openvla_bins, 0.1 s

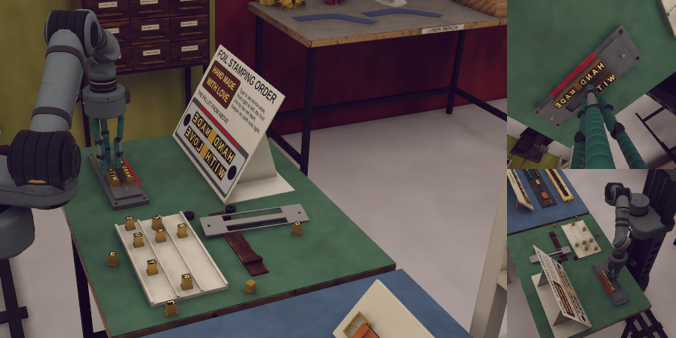R -364 -17 1735, -2 89 46, 40 43 -81, 26. Base. Camera 853, 2 -88 -47

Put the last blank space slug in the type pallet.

133 130 123 129 127 127 51 128 128 128
